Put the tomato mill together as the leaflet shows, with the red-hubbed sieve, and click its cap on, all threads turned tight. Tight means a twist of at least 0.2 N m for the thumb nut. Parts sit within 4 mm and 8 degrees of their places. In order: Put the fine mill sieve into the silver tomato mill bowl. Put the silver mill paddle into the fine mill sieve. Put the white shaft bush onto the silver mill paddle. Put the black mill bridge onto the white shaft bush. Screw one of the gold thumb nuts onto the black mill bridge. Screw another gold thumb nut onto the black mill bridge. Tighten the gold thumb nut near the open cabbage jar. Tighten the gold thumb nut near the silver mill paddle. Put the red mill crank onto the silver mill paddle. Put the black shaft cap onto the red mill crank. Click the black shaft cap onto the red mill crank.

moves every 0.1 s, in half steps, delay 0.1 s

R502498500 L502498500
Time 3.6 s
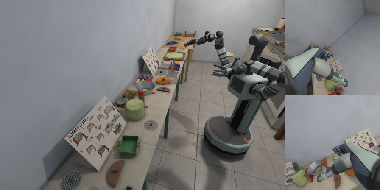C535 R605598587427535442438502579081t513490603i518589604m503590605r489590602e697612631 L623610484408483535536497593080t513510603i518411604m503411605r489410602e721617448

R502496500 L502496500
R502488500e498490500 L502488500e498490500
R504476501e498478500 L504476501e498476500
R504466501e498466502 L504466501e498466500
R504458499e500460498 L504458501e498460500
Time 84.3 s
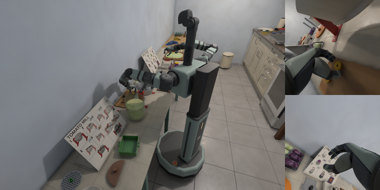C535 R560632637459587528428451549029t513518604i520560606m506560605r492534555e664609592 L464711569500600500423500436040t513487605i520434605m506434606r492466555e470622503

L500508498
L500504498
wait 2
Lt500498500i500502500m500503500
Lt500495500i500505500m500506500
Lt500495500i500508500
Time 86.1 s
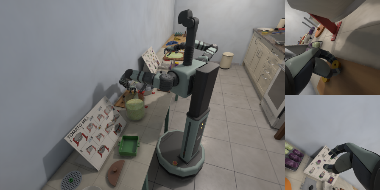C535 R560632637459587528428450549029t513518604i520560606m506560605r492534555e664609592 L464712569500600500423500436021t513478604i520444605m505446605r492466552e471623503

Lr500500498
hold
Lt500487497m500506498r500500498
L502496498
L502482498
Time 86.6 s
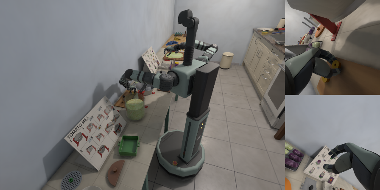C535 R560632637459587528428450549029t513518604i520560606m506560605r492534555e664609592 L464712569500600500423500436021t513478604i520444605m505446605r492466549e471623503

L499464496r500499498
L499442496
L502424498e496452482
L502406498e497444476
L503394495500500500500r500499499
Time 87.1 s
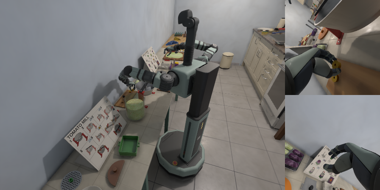C535 R560632637459587528428450549029t513518604i520560606m506560605r492534555e664609592 L464695569500600500423500436021t512478604i520444605m505446605r492465547e469611499

L507392486500496500500
L515398471500492500500
L525412450500486500500
L533426432500482500500
L540444416500478500500e497462393
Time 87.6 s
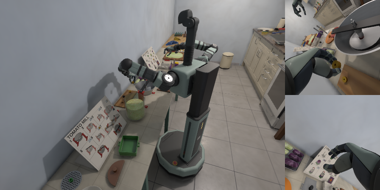C535 R560632637459587528428450549029t513518604i520560606m506560605r492534555e664609592 L468670559500600500430500429021t512478604i520444605m505446605r492464546e470593481

L545458409500474498500
L548472405500472498500
L550482402498474500500
L550484402498474500500
L550486404500472498500e517546382
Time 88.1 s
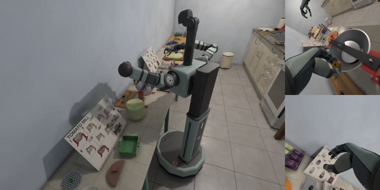C535 R560632637459587528428450549029t513518604i520560606m506560605r492534555e664609592 L481663534500600500450500413021t512478604i520444605m505446605r492464546e472591448

L549494411500474498500e511580392
L542504422500478500500e508602417
L525516450498486500500e501584453
L509526476498494500500e501544484
L503520493e499512496
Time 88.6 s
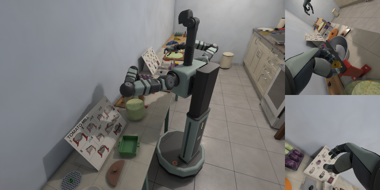C535 R560632637459587528428451549029t513518604i520560606m506560605r492534555e664609592 L490666518500600500465500406021t512478604i520444605m505446605r492464546e473612429

Le498502500
hold
hold
L497508507
L495518515
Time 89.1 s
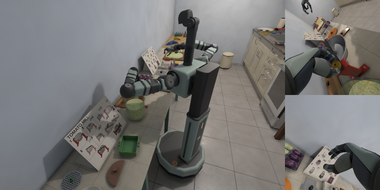C535 R560632637459587528428450549029t513518604i520560606m506560605r492534555e664609592 L489667519500600500465500406021t512478604i520444605m505446605r492464546e473612430

L496522513
L499518504
L502510498
hold
hold
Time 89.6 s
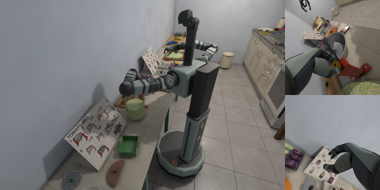C535 R560632637459587528428450549029t513518604i520560606m506560605r492534555e664609592 L489671521500600500465500406021t512478604i520445605m505445605r492464546e472611432

L502500498
Lt501490498i499505499m501505499
Lt500497500i500502500m500502500
Lt500501500i500499500m500499500
hold
Lt500501500i500499500
Li500499500m500499500
Lt500503500i500497500m500497500
Lt500505500i500494500m500492500r500501503
Lm500492499r500502505
Lt501502500m500495500r500502507
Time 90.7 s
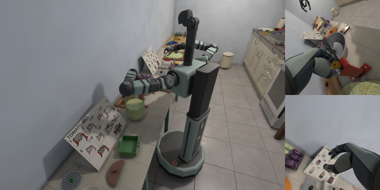C535 R560632637459587528428450549029t513518604i520560606m506560605r492534555e664609592 L489671520500600500465500406034t512484605i520438605m505437606r492465549e472611432

Lm500499500
Lr500500504
hold
hold
Lm501500500r500500501
hold
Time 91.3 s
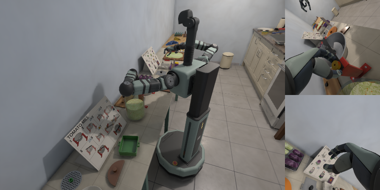C535 R560632637459587528428450549029t513518604i520560606m506560605r492534555e664609592 L489671521500600500465500406035t513485605i520437605m506436605r492466555e472611432

hold
L502500500
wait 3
L500480498t500503500i500497500m500498500
L498460502
L486452523506500499500i500498500
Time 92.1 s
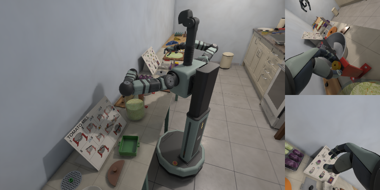C535 R560632637459587528428451549029t513518604i520560606m506560605r492534555e664609592 L489668521500600500465500406037t512486605i520436605m506436605r492466556e472609432

L473458548509500496500
L459482569511500494500
L451504583513500495500
L449520590513500495500
L447526590511500496500
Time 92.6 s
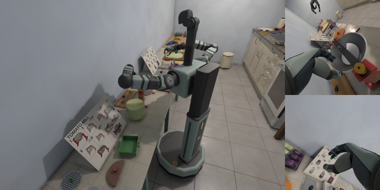C535 R560632637459587528428451549029t513518604i520560606m506560605r492534555e664609592 L478664540504599510465511407040t512487605i520434605m506434606r492466556e469600446

L449526590
L449526590502500502500
L449526590496500503500e491504608
L451528589491500504500e499510618
L454540587489500504500e508518621
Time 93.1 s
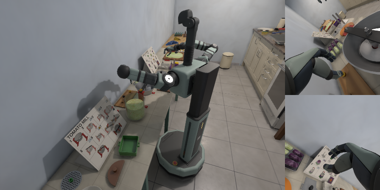C535 R560632637459587528428450549029t513518604i520560606m506560605r492534555e664609592 L465671563504599509465510407040t512487605i520434605m506434606r492466556e466599475

L456554578489500506500e513534618
L465574560491498506500e513550597
L476588542495498503500e511564577
L484590522496498503500e509564555
L491580508e504560532
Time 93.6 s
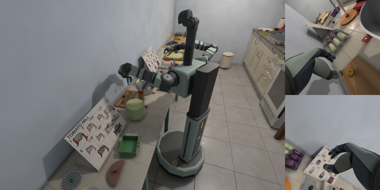C535 R560632637459587528428450549029t513518604i520560606m506560605r492534555e664609592 L455692580501600500465500406040t512487605i520434605m506434606r492466556e469612498

L498560500
L499540496
L502518498
hold
hold
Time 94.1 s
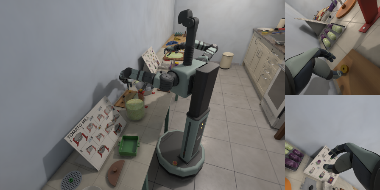C535 R560632637459587528428450549029t513518604i520560606m506560605r492534555e664609592 L455702580500600500465500406040t512487605i520434605m506434606r492466556e470619501

hold
hold
L499498496
L499496496
L499496496
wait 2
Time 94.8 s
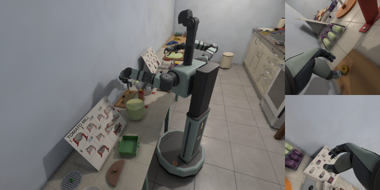C535 R560632637459587528428450549029t513518604i520560606m506560605r492534555e664609592 L455701580500600500465500406040t512487605i520434605m506434606r492466556e469619500

hold
L499512494
L498526492
L498532490
L498532492
L499528496
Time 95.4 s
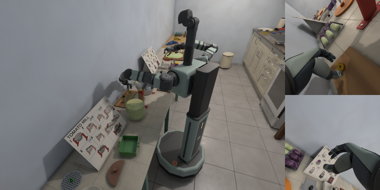C535 R560632637459587528428450549029t513518604i520560606m506560605r492534555e664609592 L454708579500600500465500406040t512487605i520434605m506434606r492466556e469623501

L500522498
L501514496
L501508496
hold
L500500498
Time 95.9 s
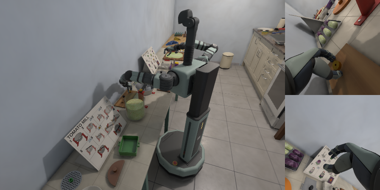C535 R560632637459587528428450549029t513518604i520560606m506560605r492534555e664609592 L454712579500600500465500406040t512487605i520434605m506434606r492466556e470625502

Lt500497500i500502500m500502500
Lt500494500i500505500m500506500
Li500508500
Lt500494500i500505500m500506500
Lt500495500i500505500m500506500
Lt500495500i500504500
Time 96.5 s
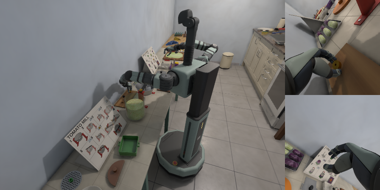C535 R560632637459587528428450549029t513518604i520560606m506560605r492534555e664609592 L454712579500600500465500406026t513480605i520442605m506442606r492466556e470626502

Lt500496499i500502500m500502499
Lt501492498i499504499m499503498r500500498
Lt501487496i499505498m499505497
Lm499506498r500500497
Lt501488497i499507499
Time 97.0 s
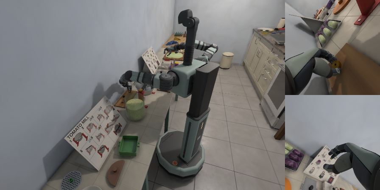C535 R560632637459587528428450549029t513518604i520560606m506560605r492534555e664609592 L454712579500600500465500406021t513477604i520443605m505444605r492466553e470626502

Lm500506498r500500498
Li499508498r500500498
Lr500500498
hold
Lr500500498
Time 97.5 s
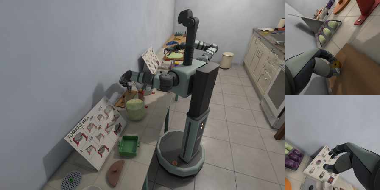C535 R560632637459587528428450549029t513518604i520560606m506560605r492534555e664609592 L454712579500600500465500406021t513478604i520444605m505444605r492466551e470626502

hold
L502496498
L502480498t500488497i499506499m500505499r500499498
L502462498
L500436498
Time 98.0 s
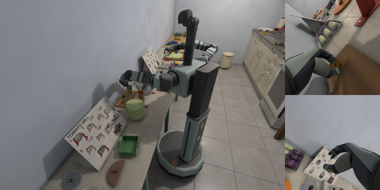C535 R560632637459587528428450549029t513518604i520560606m506560605r492534555e664609592 L454707579500600500465500406021t512478604i520443605m505444605r492465548e469623501

L501418496
L511402496i499507498r500499499
L527398495
L548400495500502498500
L566412491e505444473
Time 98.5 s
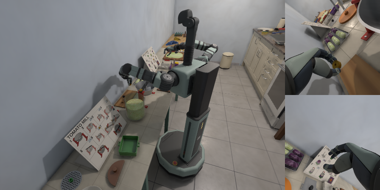C535 R560632637459587528428450549029t513518604i520560606m506560605r492534555e664609592 L460684578500600500465500406021t512478604i520444605m505444605r492464547e469605495

L582426490
L592438490
L600450488
L604458488
L606464489
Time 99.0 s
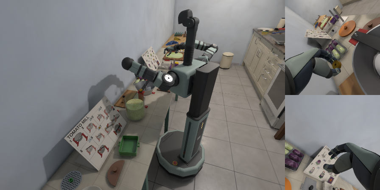C535 R560632637459587528428450549029t513518604i520560606m506560605r492534555e664609592 L484668576500600500465500406021t512478604i520444605m505444605r492464547e472592488

L606466489
L600472488e516476511
L587482489e515484515
L556504493500502500500e507498517
L525522495
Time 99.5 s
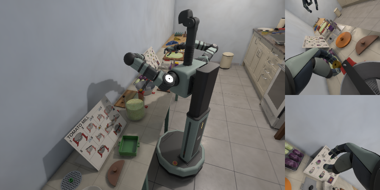C535 R560632637459587528428450549029t513518604i520560606m506560605r492534555e664609592 L508664574500600500464500407021t512478604i520444605m505444605r492464547e476586490

L507520496
hold
hold
hold
L495510497
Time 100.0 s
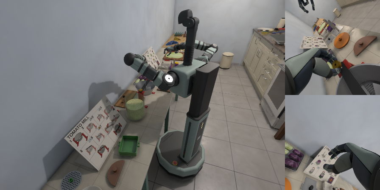C535 R560632637459587528428450549029t513518604i520560606m506560605r492534555e664609592 L509666574500600500464500407021t512478604i520444605m505444605r492464547e475588492

L489520498
L492524500
L498518498
L499510496
hold
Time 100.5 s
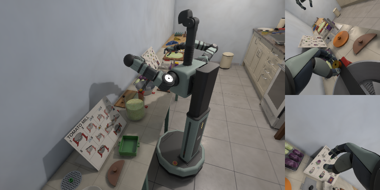C535 R560632637459587528428451549029t513518604i520560606m506560605r492534555e664609592 L508670574500600500464500407021t512478604i520444605m505445605r492464547e474590493

Lt502490498m501504499
L500500498t502492498i499505498m501503499
hold
Lt501491498i499505499
Lt500495499i500503500m500501500
Lt499500500i500500501m499500500
Lt500501500m500499500
Li500499500
Lt500501500i500499499m500499500
Lt500501500i500498499m500498500
Lt500505500i500495500m500494500
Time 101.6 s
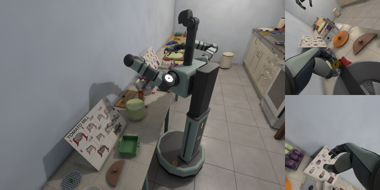C535 R560632637459587528428450549029t513518604i520560606m506560605r492534555e664609592 L508671574500600500464500407025t512481605i520442605m505443605r492464547e474590493

Li500495500m500494500r500501504
Lt500503500r500502506
Lr500502507
hold
Lr500500503
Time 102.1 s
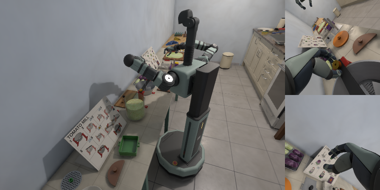C535 R560632637459587528428450549029t513518604i520560606m506560605r492534555e664609592 L508671574500600500464500407035t512485605i520437605m505437605r492467554e474590493

hold
hold
R488506482500496500500t500497500i499503500m500504500 L499484496502498500500
R473514467500490498500t500496500i499504500m500505500e485490509 L495468495504496499500
R455520450499482496500t500496500e476484515 L481464487510492498500
R442528436499478496500i500502500e467476519 L468468482515486495500
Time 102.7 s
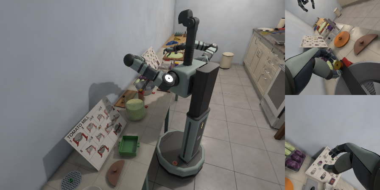C535 R556634633458587525426451546035t513516604i520563606m506564605r492534555e662607593 L507666574501600502466502406035t512485605i520437605m505437605r492466555e474589489

R435532427499476496500e459468520 L457470478521480494500
R432532424497474496500 L453466477523478493500
R432532424497474496500 L455466476524478495500
R434534425499474496500 L456464476524476497500
R442530434499476496500 L456466476524478497500
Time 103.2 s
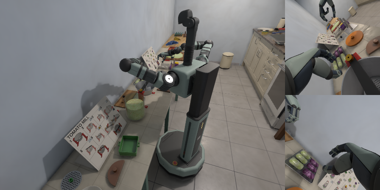C535 R538644613458589514415455528038t513514604i520564606m506565605r492534555e648598599 L495658569503597522485522404035t512485605i520437605m505437605r492466555e468592470

R452526442499480496500 L457468478524478497500
R465518458500486498500 L464472481520482498500
R476512472500492500500 L473476485516486501500
R489504488500496500500 L484484489513490502500
L491490494508492500500
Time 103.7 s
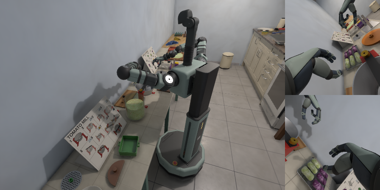C535 R527650602458591508411458516038t513514604i520564606m506565605r492534555e637594602 L485650565499592540501540408035t512485605i520437605m505437605r492466555e467598457

L495494497
hold
hold
hold
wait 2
L504500499
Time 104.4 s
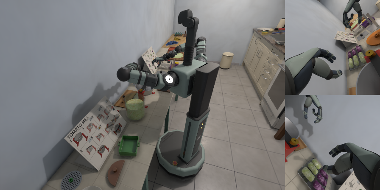C535 R527649602458591507411458516038t513514604i520564606m506565605r492534555e637594602 L484650565498591542503542409035t512485605i520437605m505437605r492466555e467598456

hold
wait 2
B499499503
B497495514
B495489529
B492483543
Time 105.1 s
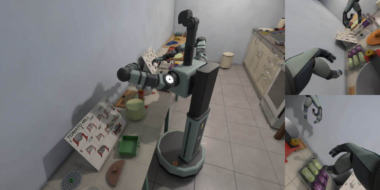C535 R525650600458591506410458512038t513514604i520564606m506565605r492534555e635594604 L483650561497591542507542410035t512485605i520437605m505437605r492466555e471598451

R506498499 B490479554
B488475564
B487473570
B487472573
B488473570
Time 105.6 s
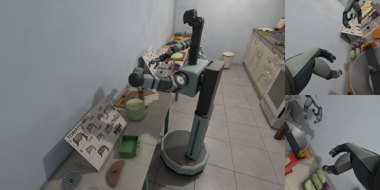C535 R516649588458591497410458493038t513514604i520564606m506565605r492534555e620593617 L483650542488591541526542413035t512485605i520437605m505437605r492466555e497598430

B489474567
B490477559
B491482549
B493487535
B496492520
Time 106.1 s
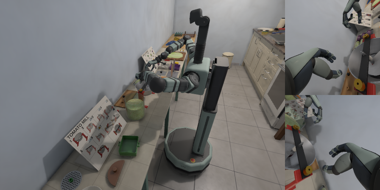C535 R508649574460591487414458473038t513514604i520564606m506565605r492534555e605593625 L487650522479591537545542421035t512485605i520437605m505437605r492466555e522598417

hold
hold
hold
hold
hold
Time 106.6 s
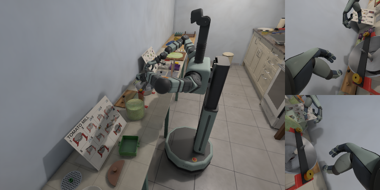C535 R508650573460591487414458472038t513514604i520564606m506565605r492534555e604594625 L487650520479591536546542422035t512485605i520437605m505437605r492466555e524598416

hold
hold
hold
R502500500501496496500 L502500500495504497500
R502502500504490489500 L502502500489510494500
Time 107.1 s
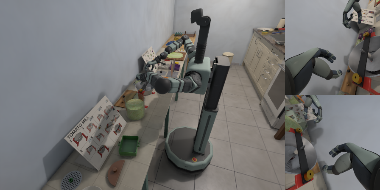C535 R508650573460591487414458471038t513514604i520564606m506565605r492534555e604593625 L487650520479591536546542422035t512485605i520437605m505437605r492466555e524598417

R500502502507486482500 L502502502484516493500
R498502502510482478500 L502504502480518490500
R500504502512478477500 L502504502475520489500
R500504502513476475500 L502504500473522489500
R500506502515478475500 L502506502472524491500
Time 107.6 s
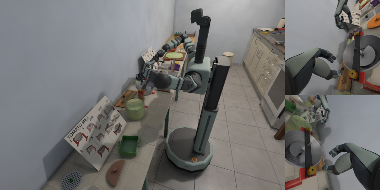C535 R508651574482598490415480452038t513514604i520564606m506565605r492534555e598587620 L488651520493598519533520408035t512485605i520437605m505437605r492466555e522591424

R500512500516478476500 L502512502472524491500
R500534500514480479500 L502532502476520493500
R500554500511484484500 L502552502481516496500
R500554500507492493500 L502554502
R502540500504498497500 L502542500496502501500
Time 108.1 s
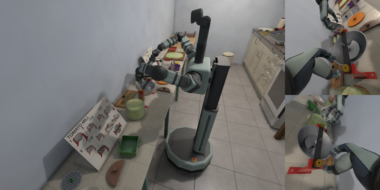C535 R508660575500600499421499438038t513514604i520564606m506565605r492534555e588585615 L488660520500600500518500402035t512485605i520437605m505437605r492466555e518588435

R504520499 L504520499
L506504499500500500500
R504500499
hold
hold
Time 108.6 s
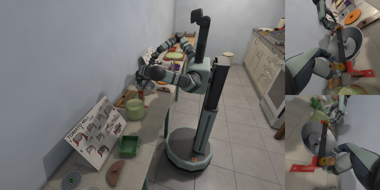C535 R509664575500600500421500438038t513514604i520564606m506565605r492534555e587585615 L489664520500600500518500402035t512485605i520437605m505437605r492466555e518589436

hold
L500498498
R500498498
hold
hold
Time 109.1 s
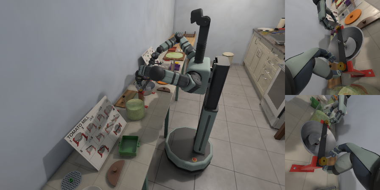C535 R508664575500600500421500438038t513514604i520564606m506565605r492534555e586585615 L488664520500600500518500402035t512485605i520437605m505437605r492466555e518589436

hold
R504514499 L502516502
R504530497 L501530504
R504534497 L500534502
R502528500500492500500 L500528500500494500500
R502514500500458500500 L504514499500460500500e496508501
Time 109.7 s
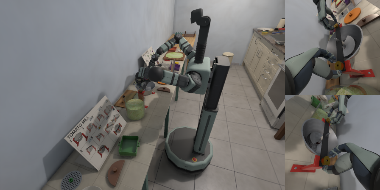C535 R508670574500600500422500438038t513514604i520564606m506565605r492534555e584588615 L488670520500600500519500402035t512485605i520437605m505437605r492466555e516592437

R502502498500422500500 L504502499500422500500
R504496499500404500500 L504496499502404500500
R502496500500402500500 L502496502502402500500
R502498500500402500500 L502500502500402500500
R502500500500400500500 L502500502500402500500e504466622
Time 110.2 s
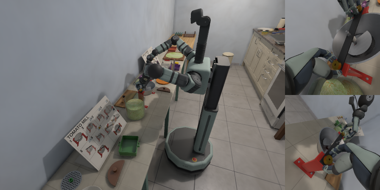C535 R508671574500600500485500401038t513514604i520564606m506565605r492534555e571590606 L488671520500600500580500440035t512485605i520437605m505437605r492466555e516585450

R504500499500400500500 L502500500500402500500
R504500497500408500500 L502502500500406500500
R504500497500444500500 L504500499500440500500e518494582
R504498497500478500500 L504498499500476500500
L504498497
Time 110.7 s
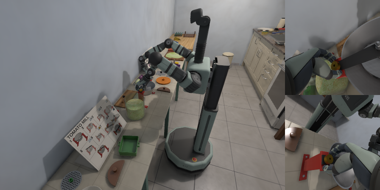C535 R508671574500600499554499416038t513514604i520564606m506565605r492534555e559591592 L488671521500600499600500507035t512485605i520437605m505437605r492466555e520581474

hold
hold
hold
R504500497 L502498498
Rt500502500i500498500m500498500 L501498496t500498500i500501500m500502500
